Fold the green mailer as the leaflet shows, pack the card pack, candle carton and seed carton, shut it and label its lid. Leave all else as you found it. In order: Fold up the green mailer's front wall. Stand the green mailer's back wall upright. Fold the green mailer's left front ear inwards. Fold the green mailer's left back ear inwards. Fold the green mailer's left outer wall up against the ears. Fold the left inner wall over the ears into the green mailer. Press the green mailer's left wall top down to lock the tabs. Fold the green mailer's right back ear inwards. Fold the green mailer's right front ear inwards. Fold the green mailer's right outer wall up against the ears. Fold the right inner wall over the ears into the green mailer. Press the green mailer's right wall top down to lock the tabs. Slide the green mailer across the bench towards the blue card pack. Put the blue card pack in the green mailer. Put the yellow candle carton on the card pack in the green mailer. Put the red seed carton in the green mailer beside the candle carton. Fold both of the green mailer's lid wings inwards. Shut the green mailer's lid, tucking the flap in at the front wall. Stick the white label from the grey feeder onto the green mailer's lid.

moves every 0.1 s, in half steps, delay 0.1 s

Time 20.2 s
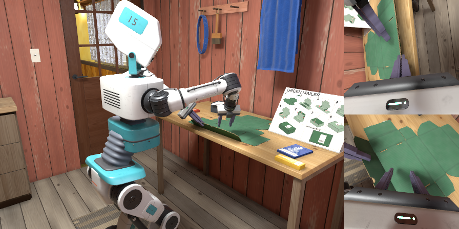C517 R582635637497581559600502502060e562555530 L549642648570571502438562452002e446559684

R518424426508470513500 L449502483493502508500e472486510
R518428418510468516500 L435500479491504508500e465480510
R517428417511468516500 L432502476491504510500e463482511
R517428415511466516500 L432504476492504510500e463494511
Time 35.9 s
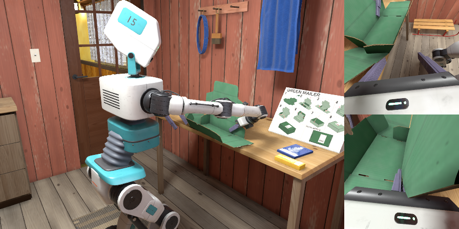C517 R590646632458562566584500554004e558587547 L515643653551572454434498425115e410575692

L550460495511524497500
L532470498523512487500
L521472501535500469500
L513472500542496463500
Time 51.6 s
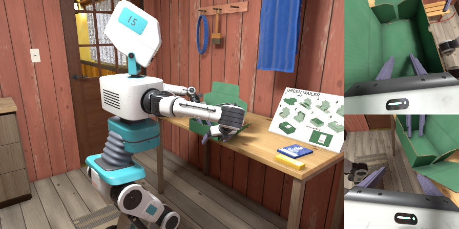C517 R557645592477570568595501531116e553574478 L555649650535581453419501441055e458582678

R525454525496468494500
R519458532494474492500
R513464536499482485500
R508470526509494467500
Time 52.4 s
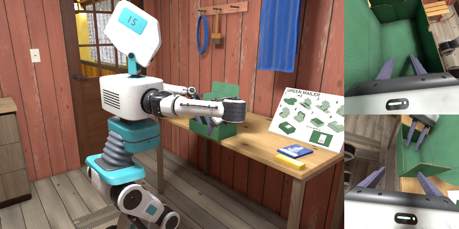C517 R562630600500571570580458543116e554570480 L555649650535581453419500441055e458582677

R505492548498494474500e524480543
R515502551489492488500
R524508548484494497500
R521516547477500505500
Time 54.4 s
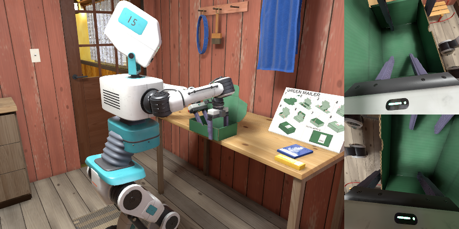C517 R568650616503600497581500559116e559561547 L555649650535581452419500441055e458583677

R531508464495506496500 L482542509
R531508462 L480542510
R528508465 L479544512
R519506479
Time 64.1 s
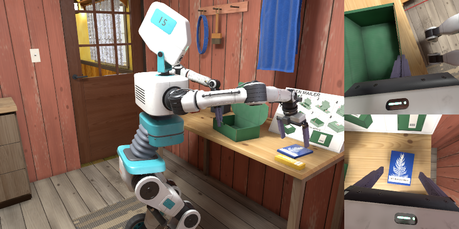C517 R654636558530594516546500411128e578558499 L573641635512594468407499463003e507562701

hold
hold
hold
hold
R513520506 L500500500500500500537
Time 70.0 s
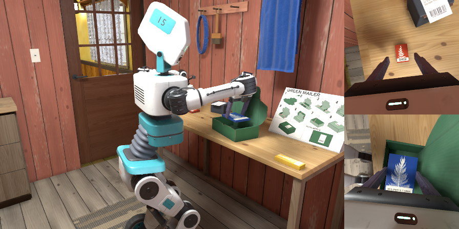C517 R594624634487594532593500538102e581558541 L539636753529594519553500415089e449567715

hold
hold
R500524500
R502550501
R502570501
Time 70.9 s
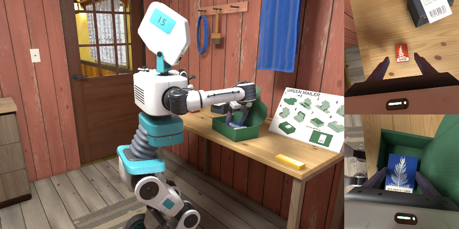C517 R595643634487594532593500538102e583569542 L539635753529594519553500415089e449567715

R500534500
R500516500
hold
hold
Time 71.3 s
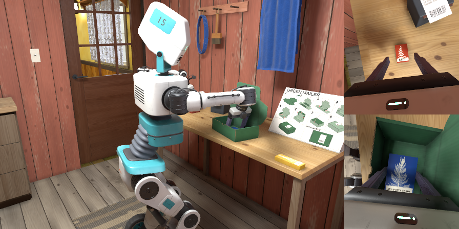C517 R595649634487594532593500537102e583571542 L539635753529594519553500415089e449567715

hold
hold
R499502497
hold
hold
hold
R500502500500500500515
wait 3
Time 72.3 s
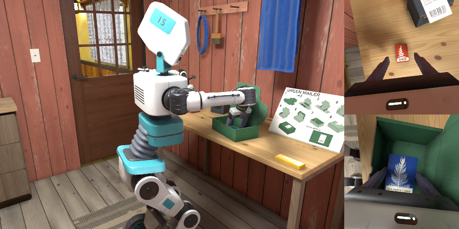C517 R594649634487594532593500537102e583571542 L539635753529594519553500415089e449567715

hold
hold
R500484500
R500458500
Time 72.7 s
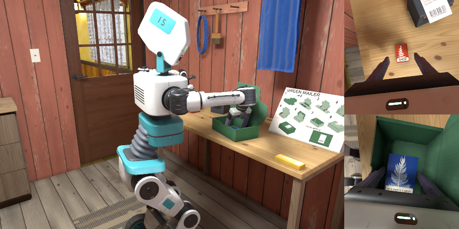C517 R594649634487594532593500537117e583571541 L539635753529594519553500415089e449567715

R500430500
R500408500
R506410477494496498500e496446488
R515436433487490494500e498450468
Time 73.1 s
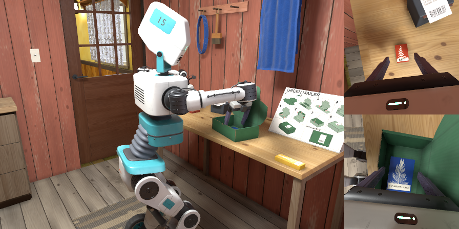C517 R595633633488594532593500538117e582561539 L539635753529594518553500415089e449567715

R525466399482486492500e499464445
R535490379482488492500e500476430
R544502371482490492500
R551506369482492492500
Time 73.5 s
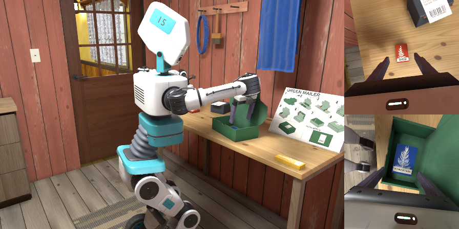C517 R601626611492598519589499545117e582555525 L539635753529594518553500415089e449567715

R554508373482492492500
R559510376480492491500
R561510377480494491500
R561510377480494489500e488494452
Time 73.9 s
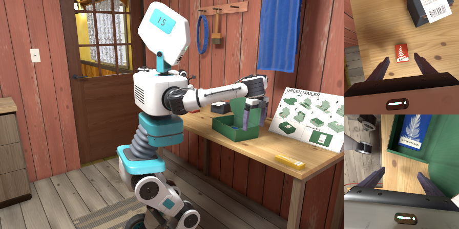C517 R613628583498600506586499551117e581555511 L539635753529594518553500415089e449567715

R560512374478494489500
R558512374477496488500
R552516374477498486500
R545520374476498484500
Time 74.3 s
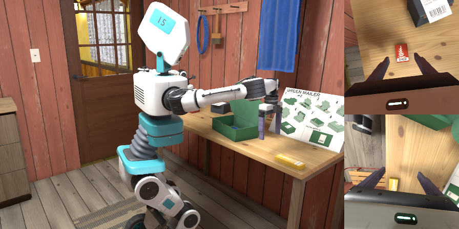C517 R626630556506599490584500554117e578555501 L539635753529594518553500415089e449568715

R536522390476498484500
R527522418475498486500e491496482
R516516451481498487500e497496495
R506506481
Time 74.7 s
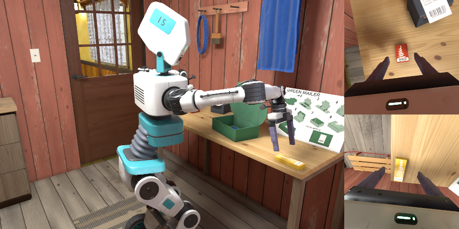C517 R634635535517595474583500555117e575556495 L539635753529594518553500415089e449567715

hold
hold
hold
hold
R503522490500502500463
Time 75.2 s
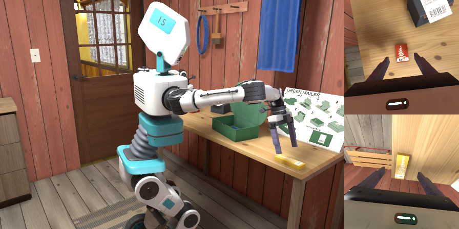C517 R634636533519594472583500556117e575556495 L539635753529594518553500415089e449567715

R506544483
R508550482
R507542484
R507538485
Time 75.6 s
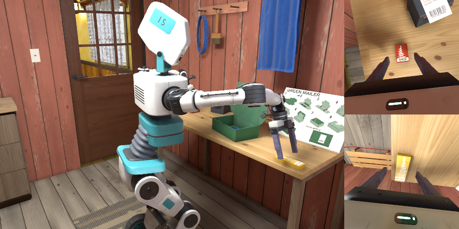C517 R635644530519594472584500555083e576560494 L539635753529594519553500415089e449567715

R506534489
R504520495
hold
R500500500
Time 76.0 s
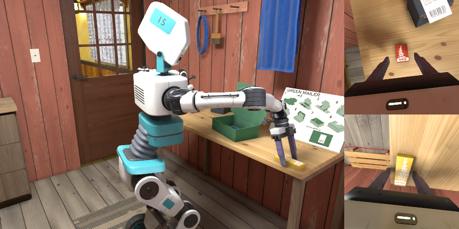C517 R636650528519594472584500555080e576562494 L539635753529594519553500415089e449567715

hold
R500500500500500500460
R502500501500500500460
R502500501500500500460
R500500500
R500500500500500500460
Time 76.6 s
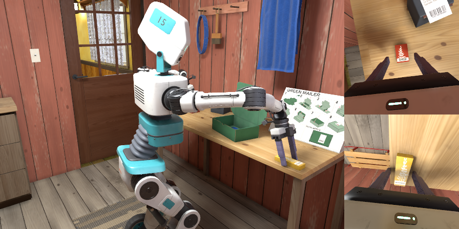C517 R636650528519594472584500555055e576562494 L539635753529594519553500415089e449567715

R500500500500500500460
R500500500500500500490
R500500500500500500490
R500500500500500500490
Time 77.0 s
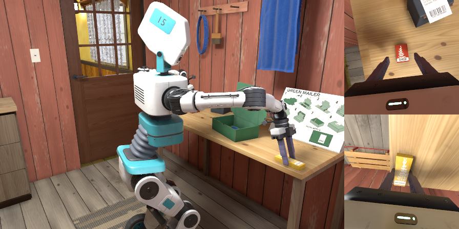C517 R636650528519594472584500555045e576562494 L539635753529594519553500415089e449567715

hold
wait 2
R500470500
R499442504500496500500
R493432521497482503500
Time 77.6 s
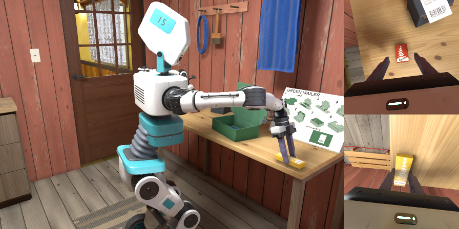C517 R636644528519594472583500556045e575560493 L539635753529594519553500415089e449567715

R486438544493468508500
R474450580492456510500e510468539
R461466612494450511500e516470556
R455474624495452509500
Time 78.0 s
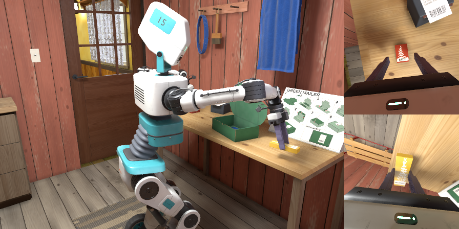C517 R631633545521594474562508578045e577554500 L539635753529594519553500415089e449568715

R452476627497454510500
R450476627499452508500
R450476627502452507500
R448474626504454506500e505482567
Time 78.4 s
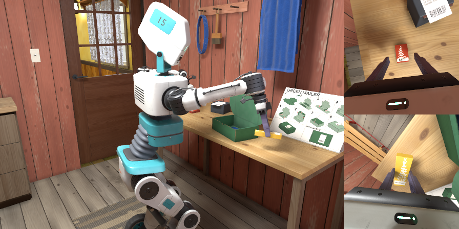C517 R620628573524595481529512595045e580551515 L539635753529594519553500415089e449568715

R450472627506454502500e501480568
R450472627506456500500e499486569
R451476629508456501500e496492570
R454480628509456499500e494494570
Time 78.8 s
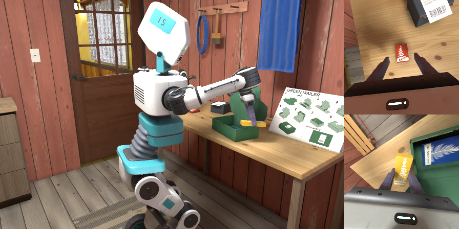C517 R609622601528596494495508600045e580547531 L539636753529594519553500415089e449568715

R458486623510458495500
R465496602513460492500
R476504574513464492500
R489504539509478497500
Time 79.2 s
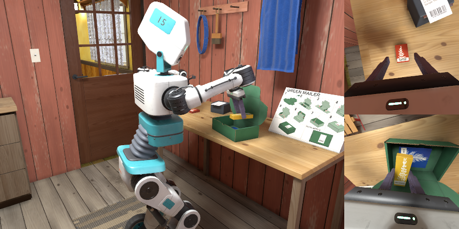C517 R601621623532594510466502594045e579548542 L539635753529594519553500415089e449567715

R498500512504492499500
hold
hold
R501500498
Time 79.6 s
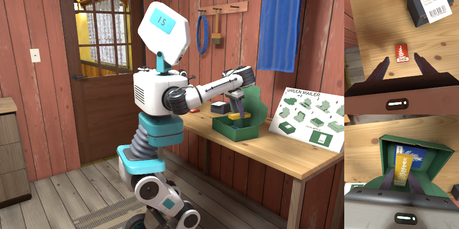C517 R600621624532594513463500593045e579548541 L539635753529594519553500415089e449567715

R501504498
R500526500
R500550500
R500566500500498500500
R501572498
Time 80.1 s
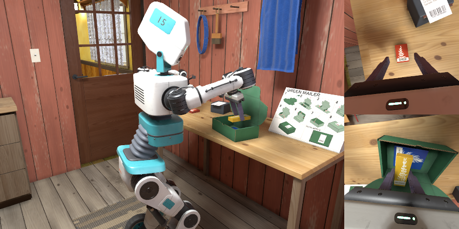C517 R601628624532594513463500593045e580553542 L539635753529594518553500415089e449567715

R498570499
R498562499
R500548500
R500534500
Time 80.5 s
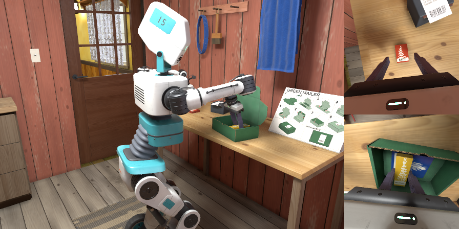C517 R601643624532594513462500593045e581560543 L539635753529594518553500415089e449567715

R500516500
R500504500
hold
hold
R500502500500500500513 L508522502
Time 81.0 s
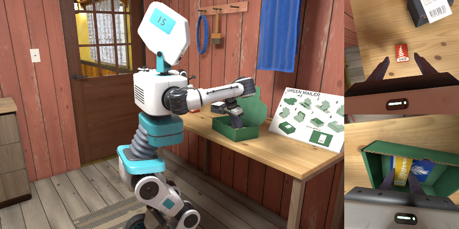C517 R600646624531594513462500592045e581561544 L539635753529594519553500415089e449567715

L515544505500502500500
L519548506
R500498500 L516542507
R500478500 L512538508500500500500
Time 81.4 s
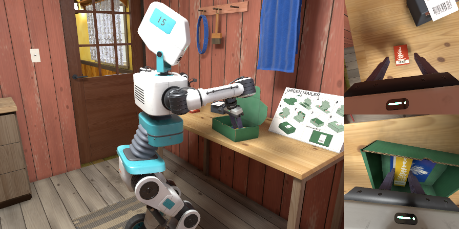C517 R600646624531594513462500592051e581561544 L542644754529594518552500415089e454568716

R502452501 L511534506
R500430500e492456491 L505520504
R498420499e490452491 L502506501
R500426500
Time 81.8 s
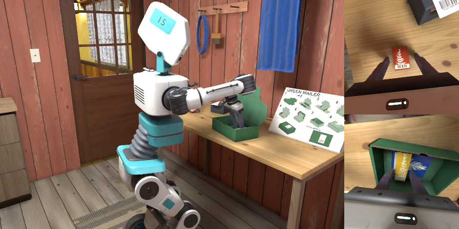C517 R601635624532594513462500592058e580553542 L544650755529594518552500415089e457568716

R502444501
R500472500
R500490500
hold
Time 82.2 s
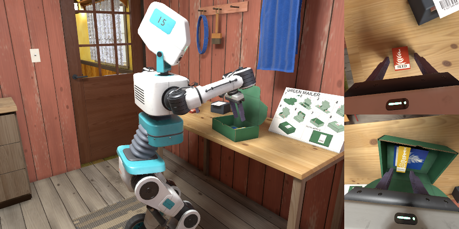C517 R600625624531594513462500592058e579550541 L544650755529594518553500415089e457568716

hold
L500500500500500500460
L500500500500500500460
L500500500500500500460
L500500500500500500460
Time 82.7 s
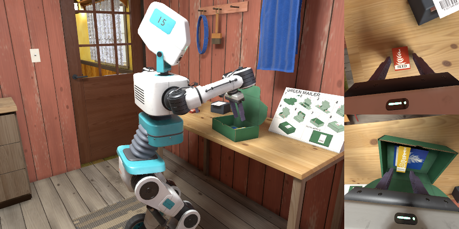C517 R601625624531594513462500592058e579550541 L544650755529594518553500415057e457568716

L500500500500500500460
L500500500500500500490
L500500500500500500490
L500500500500500500490
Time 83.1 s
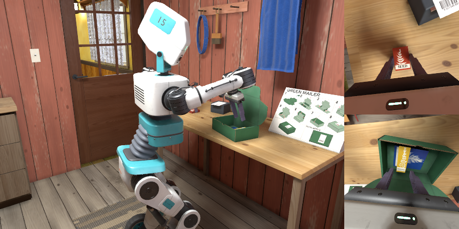C517 R601625624531594513462500592058e579550541 L544650755529594518553500415053e457568716

hold
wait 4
R500494487511526512500 L500472500
R500490473522550524500 L501446498
R503496453525562531500 L506434481498502499500
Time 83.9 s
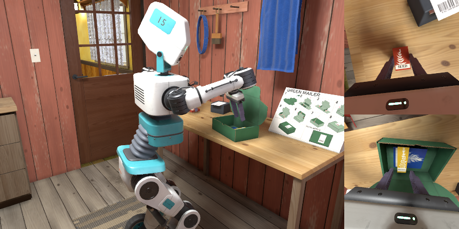C517 R601624621526595515480490598058e580551537 L544644755529594518553500415053e455567716

R508504437524566535500 L517440459496506499500
R512510426522570537500 L532454426494506498500
R512512424519570538500 L544468397494506498500
R515514423515570538500 L549478381494506498500e525482500
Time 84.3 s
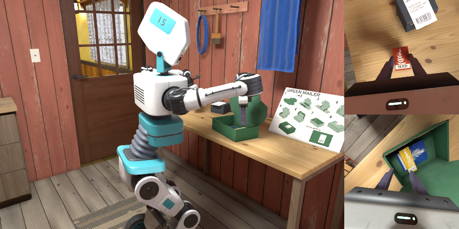C517 R603625606509597523536476590058e582556517 L551633740531594514549497413053e456565716

R517514423512568540500 L550482380496506499500e534476499
R517514421508568540500 L549484381496506499500e543474497
R517512421506568540500 L549486381496506501500
R515510429503560535500 L552484380496506499500
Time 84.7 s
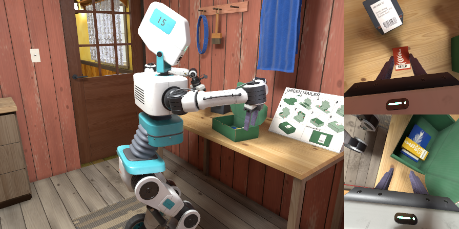C517 R607628589493595529582488557058e579561502 L562630714532594511545494411053e465560715

R512508443501546528500e485504462 L552484380498506499500
R509504467499526516500e493500483 L551484382
Re499498497 L551484382500504500500
L551482384500504500500
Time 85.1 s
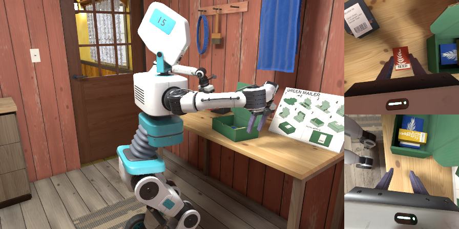C517 R608629581487594532593500537058e577562496 L573626688532594510543494410053e483554711

L551480384501504498500
L549480383501504498500e586468448
R500500500500500500500 L549480383502504501500e588468438
L548482385504504501500e586474429
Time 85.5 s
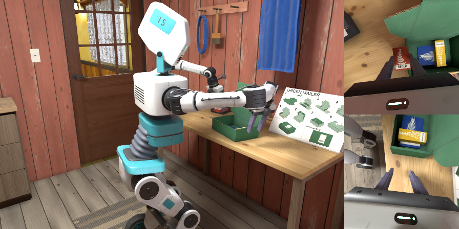C517 R608629581487594532593500537058e577562496 L584622662532594510540496408053e502547700

L544486390504504501500e579480427
L535494413504504499500
L524502440504502499500
L514504471502502501500
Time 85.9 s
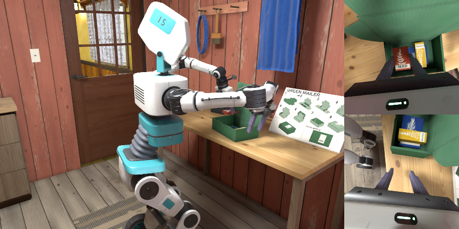C517 R608629581487594532593500537058e577562496 L592621643532594513538500408053e517544686

hold
hold
hold
hold
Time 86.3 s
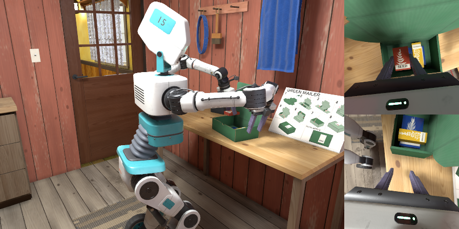C517 R608629581487594532593500537058e577562496 L592621642532594512538500407053e518544685

L500524500
L500552500500502500500
L501570498
L500572500
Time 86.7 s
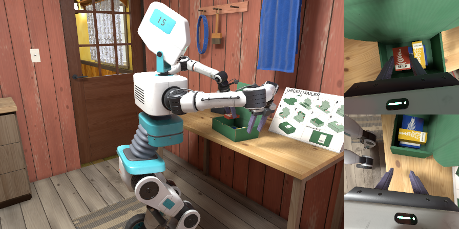C517 R608629581487594532593500537058e577562496 L593630642531594512537500407053e519549685

L500568500
L498562499
L500548500e510520495
L500534500e506508496
